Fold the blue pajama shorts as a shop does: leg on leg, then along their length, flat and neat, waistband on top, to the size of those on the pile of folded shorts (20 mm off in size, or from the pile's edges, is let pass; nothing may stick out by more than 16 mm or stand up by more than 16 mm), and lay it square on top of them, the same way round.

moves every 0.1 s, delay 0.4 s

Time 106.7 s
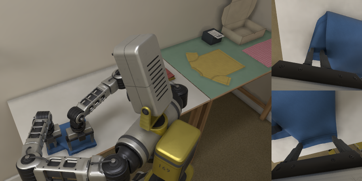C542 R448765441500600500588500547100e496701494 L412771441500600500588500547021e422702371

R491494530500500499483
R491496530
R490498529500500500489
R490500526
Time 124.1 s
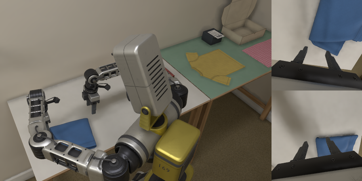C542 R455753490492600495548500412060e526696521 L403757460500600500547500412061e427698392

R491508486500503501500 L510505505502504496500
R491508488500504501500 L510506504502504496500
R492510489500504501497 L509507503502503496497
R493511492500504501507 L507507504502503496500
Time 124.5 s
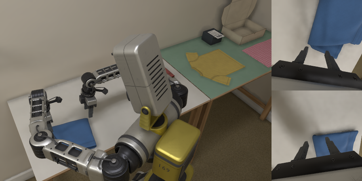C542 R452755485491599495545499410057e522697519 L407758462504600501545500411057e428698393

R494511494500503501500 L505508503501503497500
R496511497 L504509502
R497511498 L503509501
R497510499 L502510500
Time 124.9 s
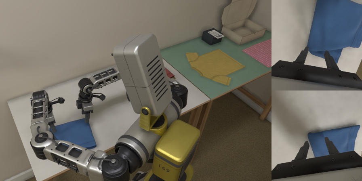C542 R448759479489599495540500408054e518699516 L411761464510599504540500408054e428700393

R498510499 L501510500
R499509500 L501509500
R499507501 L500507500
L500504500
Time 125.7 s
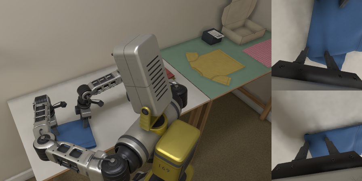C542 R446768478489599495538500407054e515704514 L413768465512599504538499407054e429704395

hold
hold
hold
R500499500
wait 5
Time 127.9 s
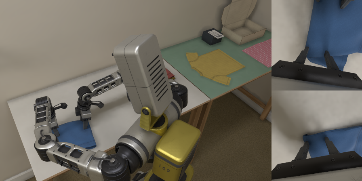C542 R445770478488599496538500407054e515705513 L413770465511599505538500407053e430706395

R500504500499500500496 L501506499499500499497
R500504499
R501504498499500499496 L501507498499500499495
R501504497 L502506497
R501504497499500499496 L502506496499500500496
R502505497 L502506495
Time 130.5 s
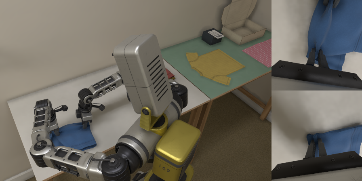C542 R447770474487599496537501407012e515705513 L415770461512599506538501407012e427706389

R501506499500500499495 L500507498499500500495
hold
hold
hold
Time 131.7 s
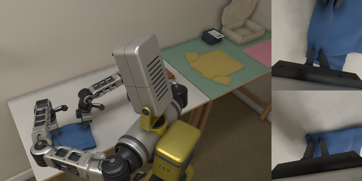C542 R447770474488599495538500407021e515705513 L415770461512599505538501407017e428706390

R499505506500500500506 L499505504500500499506
R499505506 L499505504
R499504506500500499507 L499505503499500500506
R498505506 L499505504
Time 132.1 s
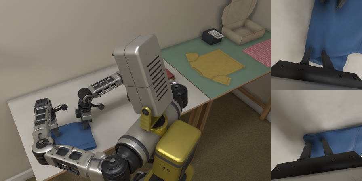C542 R446770475488599495537500407034e515705513 L414770463512599505538500407034e428706391

R498505506500501500506 L499505504500500500507
R499504505 L498506504
R499504505500500499507 L499505503500500499506
R499505506 L499505504
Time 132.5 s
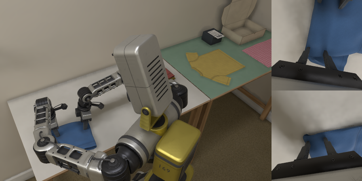C542 R446770476488599495538500407046e515705513 L413770464512599505538500407045e429706393

R499504504500500500506 L499505504500500500506
R499504505 L499505504
R499505504500500500504 L499505503500500500505
R498505505499500499500 L498506504499500499500
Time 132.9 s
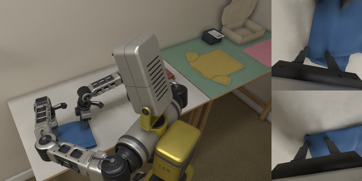C542 R445770478488599495538500407058e515705513 L413771465512599505538500407058e430706395

R499505505498500498505 L499506504498500499505
R499506505498501498500 L498505504498500499500
R499506503498500499500 L499505503498500499500
R499505503498500499500 L499505503498500500500
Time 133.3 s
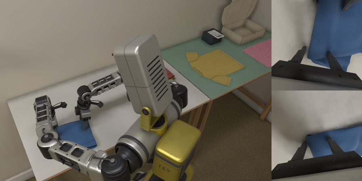C542 R445771479488599494538498407069e515706513 L412771466513599503538498407069e432706398

hold
R500506503 L499505502500500500500
hold
hold
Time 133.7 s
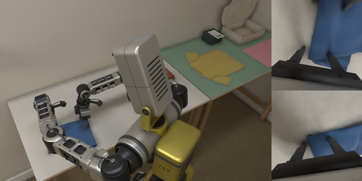C542 R444771480490599489538493408074e515707513 L412771467515599499538493408074e435706404

R500506503500501499496 L499506502501500500496
R500506502 L500506501
R501506500500500500494 L500506500500500500493
R501506499500500500500 L501505499
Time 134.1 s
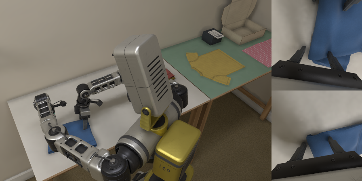C542 R444771480491599488538493408074e515707513 L412771467515599498538492408074e437706406

R501506498500500499495 L501505498500500500495
R502506497 L501505498
R502505498500500499496 L500505498500500500495
R502506497499500499500 L501505498
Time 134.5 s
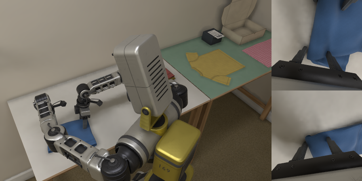C542 R444771480490599488537493408065e516707513 L412771467515599498538492408066e436706405

R501506498500500499495 L501506498500500500496
R502506497500500499500 L501506497
R502506497500500500496 L501506497500500499495
R502506497 L501506497
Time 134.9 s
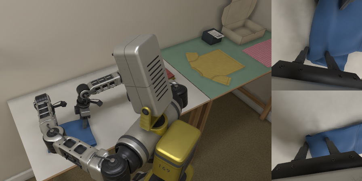C542 R444771479491599488537492408056e515707513 L413771466515599497538492408056e435706404

R502505497500500499495 L501506498499500500496
R502505497 L501506497
R501506498499500499496 L501506497499500499495
R502506497 L501505496
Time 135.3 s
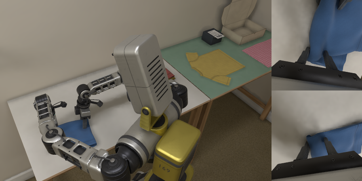C542 R445771478491599487537491408047e516707513 L413771465516599497538491408047e435706403

R502505497500500499495 L501506497500500500495
R502505497500500499500 L501506497500500500500
R501506498499500499495 L500506497499500499495
R502506497 L501505497
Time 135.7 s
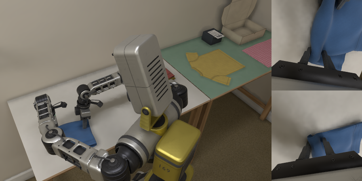C542 R445771477491599485537489408039e516707513 L413771464516599495538489408038e435706403

R502506497500500499495 L501505497499500500495
R502505497
R502506498500500499494 L500505497499500500495
R502505497499500499500 L500505496
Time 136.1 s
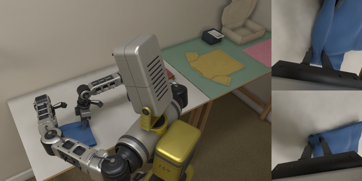C542 R446771476492598484537488408030e516708513 L414771463517598494537488408029e434706402

R502505497499500499495 L500505496499500499494
R502506497 L501505496
R502506497500499499491 L501505497499500500491
R502505497 L500505497
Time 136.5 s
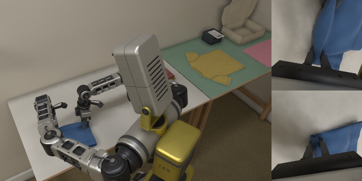C542 R446771475492598484537488408021e516708513 L414771463517598493537487408022e434706401

R502506498500500498494 L500506497499500500493
R502506499500500498494 L500506497499500500493
R502506499500500499495 L499506497499500500495
R502506499500500499495 L499505498499500500494
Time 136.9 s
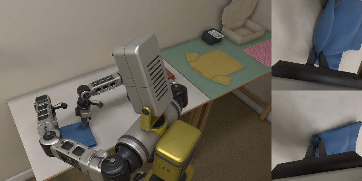C542 R446771474492598482537486408013e516708513 L415771462517598493537487408013e433706400

R502506499500500499495 L499506498499500500495
hold
hold
hold
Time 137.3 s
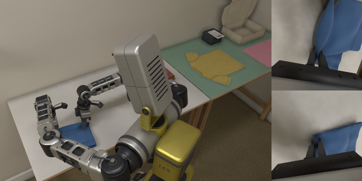C542 R446771474492598482537486408009e516708513 L415771462517598492537486408010e433706400

R502504499500500499509 L499503497500500500509
R503500498501500499508 L500499496500500500508
R503495497 L500495495501499500500
R502490496502499500505 L500489495501499500504
R502485496 L500484495502500501500
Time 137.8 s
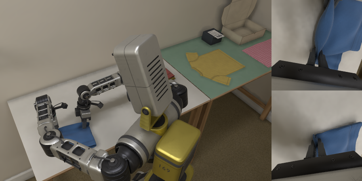C542 R446771474492598482537486408009e516708513 L415771462517598492537486408011e433706400

R502483495502500500504 L501482495502500501504
R502481495503500500500 L501481494502500501500
R502481495503500501490 L501480494502500501490
R502481495502500501500 L501479495502500501500
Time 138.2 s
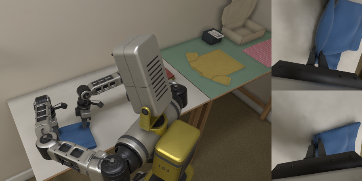C542 R447768473493598484537487408010e515706513 L415768460517598494538487408011e431706396

R502482495502500500500 L501480495502500501500
R502484496 L501483495
R502487496502500500500 L500486496501500500500
R502490497 L500489497501500500500
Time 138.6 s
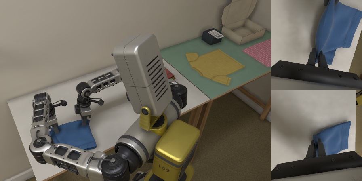C542 R448760470492599487537491408008e515702514 L416760458515599497537491408010e427702390

R501493498 L500492497e498494494
Le499495497
R500499500
hold
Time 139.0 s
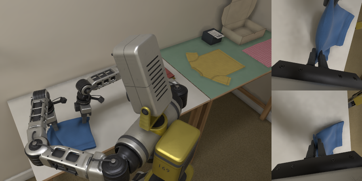C542 R449753469491599490537494407008e514698514 L417753456515599499537494408010e425700386

hold
L500499500
hold
L500499500501500500500
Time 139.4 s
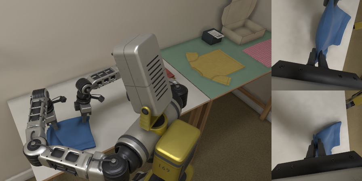C542 R449751468491599490537494407008e514697513 L417751455515599500538494408010e425698385

L499500500
hold
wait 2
R501496499501500500509 L500495499500500501509
R502491498501500501508 L500491499500500501508
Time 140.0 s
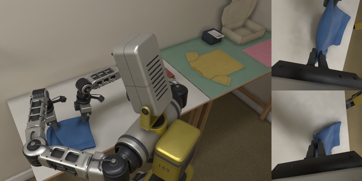C542 R449751468491599490537494407008e514697513 L417751455515599500538495407010e425698385

R502488497 L499488499
R502487497501500500505 L499487498501500500505
R502486497 L499486498
R502485497501499500504 L500485497501500501504
R502484498 L500483498501500501500
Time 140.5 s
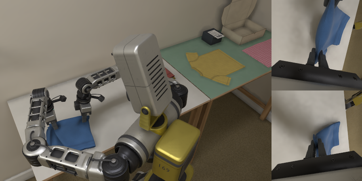C542 R449749467490599491537495407010e514696513 L417749455514599501538495407011e424697384

R502484498501500500500 L500483498501500501492
R502484498502500501500 L500483497
R502483498502500501490 L500483496501500500500
R502483499 L500483496502500501500
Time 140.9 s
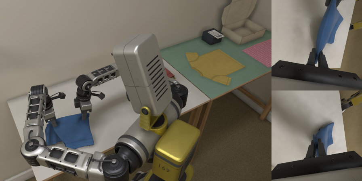C542 R449743466490599492538496407009e513693513 L417743454513599502538497407010e424695383

R501483500501500500500 L501483497
R502484502502497500500 L503483497501497501500e499490495
R504485505501494500500 L505484498501494500500e499490495
R508485512500491500500 L511486501500491500500
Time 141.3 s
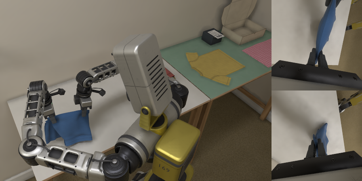C542 R450736465488599494538499407008e513689513 L418736454513599504537499407010e423692381

R512487520500489500500 L518487505500489500500
R514491522500488500500 L521491507500488500500
R513493521501487500500 L521493506500487500500
R512495519501487500500 L520495505500487500500
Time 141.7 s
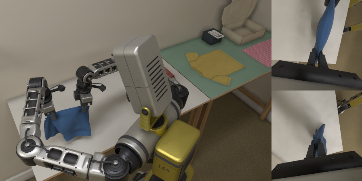C542 R451729466488599495542500409008e513686513 L419729453511599506541501409010e423688379

R511497518500487499500 L519497506500487500500
R510498517500488499500 L519497506500487499500
R509497517500489500500 L519497506500488499500
R509497515500489500500 L518497505500488500500
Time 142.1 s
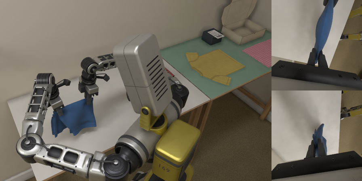C542 R455725474488599493555501416008e521685518 L426725455510599508555501416010e423686380

R509497514500489500500 L518498505499489500500
R508498514501490500500 L517498506499489500500
R507498513501490500500 L516498505500490500500
R506498512500491500500 L515498505500491499500e502495504
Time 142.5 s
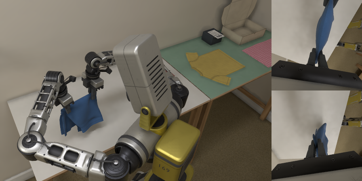C542 R460723483490599491571501430008e527686521 L436723458509599510571501429009e424686382

R506497511500492500500 L514498505500491499500
R505498510500493500500 L513498504500492500500
R505498508500493499500 L512499503500493500500
R504498507500494499500 L510499503500494500500
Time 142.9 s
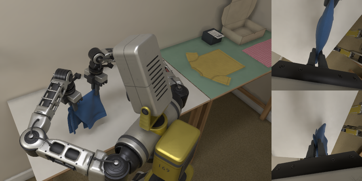C542 R463722489492599490581501442008e531686523 L443722461507599511581501441009e425684386

R503499506500495500500 L508499503499495500500
R502499504 L505500502
hold
L500500499
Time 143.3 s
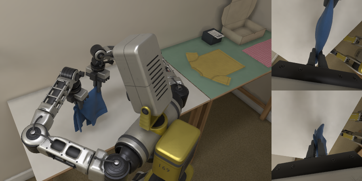C542 R466721493493599489587500451008e534686524 L449721463506599512587501451009e426683388

hold
R500500500
hold
hold
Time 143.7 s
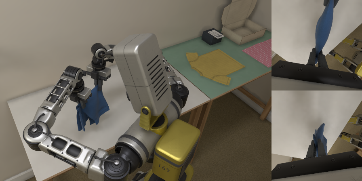C542 R466721495494599488589500455008e535686525 L451721464505599512589501455009e427682390

hold
hold
hold
hold
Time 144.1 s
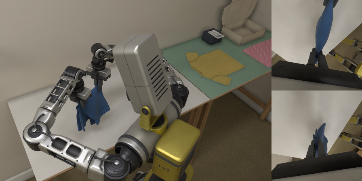C542 R466721494494599489589500455008e535686525 L451721464505599512589501455009e427682390

B500500498
B500500493
B500500487
B500500482
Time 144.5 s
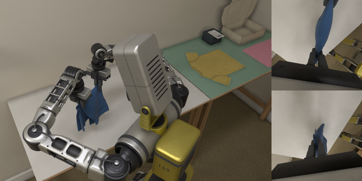C542 R466721494494599489589500455008e535686525 L451721464505599512589501455009e427682390

B500500477
B500500471
B500500466
R501500501 L501500501 B500500461
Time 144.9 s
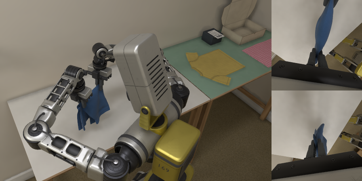C542 R468721496494599489588500453008e537686525 L452721465505599512588501453009e427682392

B500500457
B500500452
B500500448
B500500443
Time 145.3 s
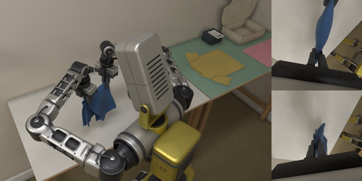C542 R477721501493599489584500446008e548686524 L458721472506599511584501446009e426682402

B500500439
R501500500 B500500436
B500500433
B500500429
